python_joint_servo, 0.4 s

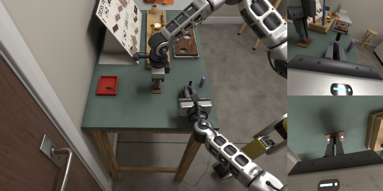R joints -29 126 -1 93 -55 58 -154, 402 -469 882, 0 0 -100, -40 -92 0, 7. L joints 72 -22 -99 55 -13 29 -95, 307 -375 908, -32 -93 -17, -94 33 0, 13. Torso joints 338. Base. Camera 660 29 1553, -22 -55 -80, -92 38 -1
right.servo_j([-0.508, 2.199, -0.021, 1.631, -0.964, 1.014, -2.684])
right.gripper.move(0.007)
left.servo_j([1.255, -0.386, -1.731, 0.956, -0.227, 0.508, -1.663])
left.gripper.move(0.013)
torso.move(0.338)
base.move(0.000, 0.000, 0.000)

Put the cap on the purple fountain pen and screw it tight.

right.servo_j([-0.400, 2.213, -0.039, 1.649, -0.947, 1.094, -2.683])
right.gripper.move(0.000)
left.servo_j([1.255, -0.385, -1.730, 0.958, -0.227, 0.507, -1.663])
left.gripper.move(0.001)
